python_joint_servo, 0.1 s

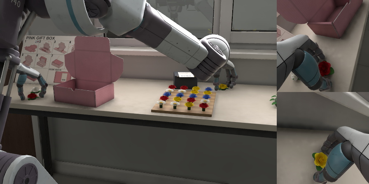R joints 79 35 -36 55 22 -66 49, 950 -527 773, 0 0 -100, 77 -64 0, 71, tips 22 9 154, 29 101 155, 6 100 154. L joints 21 46 4 117 65 -72 -28, 562 363 770, 0 0 -100, -72 70 0, 68, tips 22 -12 153, 30 -100 155, 6 -100 154. Torso joints 433. Base. Camera -694 -564 1199, 92 28 -28, 29 -96 -2
right.servo_j([1.372, 0.614, -0.634, 0.954, 0.387, -1.154, 0.850])
right.gripper.move(0.071)
right.move_thumb(0.022, 0.009, 0.154)
right.move_index(0.029, 0.101, 0.155)
right.move_middle(0.006, 0.100, 0.154)
left.servo_j([0.367, 0.804, 0.074, 2.036, 1.140, -1.248, -0.492])
left.gripper.move(0.068)
left.move_thumb(0.022, -0.012, 0.153)
left.move_index(0.030, -0.100, 0.155)
left.move_middle(0.006, -0.100, 0.154)
torso.move(0.433)
base.move(0.000, 0.000, 0.000)

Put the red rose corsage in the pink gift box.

right.servo_j([1.367, 0.611, -0.635, 0.949, 0.380, -1.143, 0.855])
right.gripper.move(0.063)
right.move_thumb(0.022, 0.013, 0.154)
right.move_index(0.029, 0.096, 0.155)
right.move_middle(0.006, 0.095, 0.154)
left.servo_j([0.368, 0.803, 0.072, 2.035, 1.138, -1.247, -0.493])
left.gripper.move(0.060)
left.move_thumb(0.022, -0.016, 0.153)
left.move_index(0.030, -0.095, 0.155)
left.move_middle(0.006, -0.095, 0.154)
